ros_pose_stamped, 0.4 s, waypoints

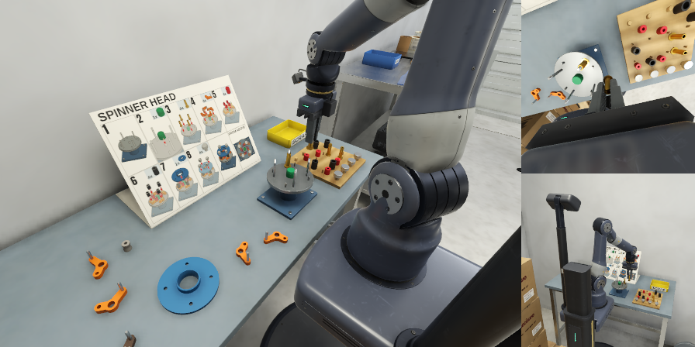R 339 -156 972, 0 -1 -100, 1 -100 1, 11. Base. Camera 43 424 1314, 51 -62 -60, -76 -65 3
pose: {position: {x: 0.3392, y: -0.1558, z: 0.9715}, orientation: {x: 1.000, y: 0.005, z: 0.001, w: 0.004}}
gripper: {position: 0.0112}
base: {forward: 0.0000, left: 0.0000, turn_left: 0.000}

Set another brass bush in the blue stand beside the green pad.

pose: {position: {x: 0.3106, y: -0.1094, z: 0.9812}, orientation: {x: 1.000, y: 0.005, z: 0.000, w: 0.001}}
gripper: {position: 0.0000}
base: {forward: -0.0001, left: -0.0001, turn_left: 0.000}
